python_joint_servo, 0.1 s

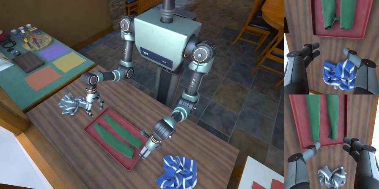R joints 14 -3 109 9 -106 3, 525 -175 932, 27 21 -94, 96 -1 28, 60, tips 0 -39 146, 12 38 147, -12 38 147. L joints 14 8 107 18 -106 4, 521 236 921, 25 -16 -96, -97 1 -25, 62, tips 0 40 145, 12 -39 147, -12 -39 147. Torso joints 762. Base. Camera 726 361 1724, -49 -38 -78, -61 79 0
right.servo_j([0.246, -0.058, 1.895, 0.156, -1.853, 0.056])
right.gripper.move(0.060)
right.move_thumb(0.000, -0.039, 0.146)
right.move_index(0.012, 0.038, 0.147)
right.move_middle(-0.012, 0.038, 0.147)
left.servo_j([0.242, 0.136, 1.871, 0.307, -1.845, 0.075])
left.gripper.move(0.062)
left.move_thumb(0.000, 0.040, 0.145)
left.move_index(0.012, -0.039, 0.147)
left.move_middle(-0.012, -0.039, 0.147)
torso.move(0.762)
base.move(0.000, 0.000, 0.000)

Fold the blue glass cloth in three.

right.move_index(0.012, 0.037, 0.146)
right.move_middle(-0.012, 0.037, 0.147)
left.servo_j([0.224, 0.265, 1.852, 0.393, -1.821, 0.092])
left.gripper.move(0.065)
left.move_thumb(0.000, 0.042, 0.145)
left.move_index(0.012, -0.041, 0.147)
left.move_middle(-0.012, -0.041, 0.147)
